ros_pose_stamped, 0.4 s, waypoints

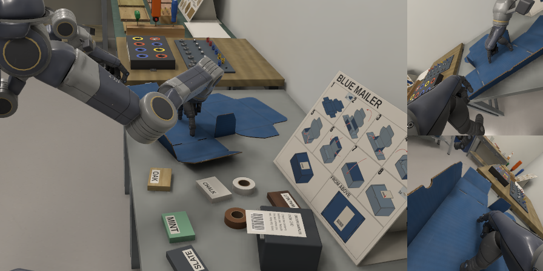R 591 -31 13, 1 -1 -100, 24 97 0, 71, tips 15 -11 123, 16 106 123, 6 44 74, -10 41 66, -21 39 59. L 415 136 103, 3 -1 -100, -100 5 -4, 35, tips 15 -12 112, 15 -81 112, 7 -44 74, -10 -40 66, -21 -39 59. Base. Camera -151 -1119 649, 53 71 -45, 82 -57 7
right_pose: {position: {x: 0.5910, y: -0.0309, z: 0.0128}, orientation: {x: 0.123, y: 0.992, z: -0.003, w: 0.004}}
right_gripper: {position: 0.0706}
right_thumb: {thumb_x: 0.0148, thumb_y: -0.0105, thumb_z: 0.1225}
right_index: {index_x: 0.0156, index_y: 0.1063, index_z: 0.1233}
right_middle: {middle_x: 0.0061, middle_y: 0.0438, middle_z: 0.0743}
right_ring: {ring_x: -0.0097, ring_y: 0.0405, ring_z: 0.0658}
right_little: {little_x: -0.0215, little_y: 0.0391, little_z: 0.0593}
left_pose: {position: {x: 0.4153, y: 0.1363, z: 0.1033}, orientation: {x: -0.689, y: 0.725, z: -0.015, w: 0.010}}
left_gripper: {position: 0.0353}
left_thumb: {thumb_x: 0.0145, thumb_y: -0.0122, thumb_z: 0.1119}
left_index: {index_x: 0.0149, index_y: -0.0812, index_z: 0.1123}
left_middle: {middle_x: 0.0066, middle_y: -0.0437, middle_z: 0.0742}
left_ring: {ring_x: -0.0097, ring_y: -0.0399, ring_z: 0.0661}
left_little: {little_x: -0.0214, little_y: -0.0390, little_z: 0.0593}
base: {forward: 0.0000, left: 0.0000, turn_left: 0.000}

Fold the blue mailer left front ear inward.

right_pose: {position: {x: 0.5881, y: -0.0319, z: 0.0039}, orientation: {x: 0.127, y: 0.992, z: 0.001, w: 0.000}}
right_gripper: {position: 0.0557}
right_thumb: {thumb_x: 0.0217, thumb_y: -0.0077, thumb_z: 0.1233}
right_index: {index_x: 0.0158, index_y: 0.1037, index_z: 0.1251}
right_middle: {middle_x: 0.0061, middle_y: 0.0438, middle_z: 0.0739}
right_ring: {ring_x: -0.0098, ring_y: 0.0398, ring_z: 0.0657}
right_little: {little_x: -0.0213, little_y: 0.0391, little_z: 0.0593}
left_pose: {position: {x: 0.3955, y: 0.1640, z: 0.0988}, orientation: {x: -0.708, y: 0.707, z: 0.000, w: -0.002}}
left_gripper: {position: 0.0350}
left_thumb: {thumb_x: 0.0144, thumb_y: -0.0121, thumb_z: 0.1128}
left_index: {index_x: 0.0149, index_y: -0.0813, index_z: 0.1123}
left_middle: {middle_x: 0.0066, middle_y: -0.0437, middle_z: 0.0743}
left_ring: {ring_x: -0.0097, ring_y: -0.0399, ring_z: 0.0663}
left_little: {little_x: -0.0212, little_y: -0.0390, little_z: 0.0593}
